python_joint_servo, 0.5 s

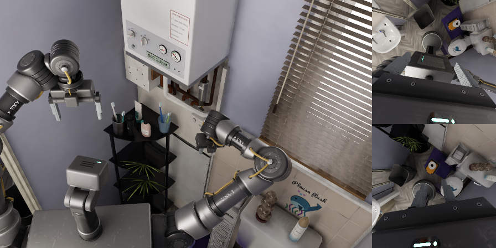R joints -13 127 33 123 -70 28 146, 427 -417 1357, 24 3 -97, 2 -100 -2, 37. L joints 166 2 -123 62 31 115 -96, 315 24 1703, 0 0 -100, 0 -100 0, 110. Torso joints 915. Camera -424 -175 2448, 67 -12 -73, -11 -99 6
right.servo_j([-0.232, 2.211, 0.576, 2.141, -1.224, 0.481, 2.544])
right.gripper.move(0.037)
left.servo_j([2.906, 0.039, -2.145, 1.089, 0.533, 2.010, -1.670])
left.gripper.move(0.110)
torso.move(0.915)

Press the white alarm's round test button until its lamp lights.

right.servo_j([-0.167, 1.862, 0.479, 2.282, -1.152, -0.009, 2.452])
right.gripper.move(0.000)
left.servo_j([2.906, 0.038, -2.145, 1.088, 0.533, 2.010, -1.670])
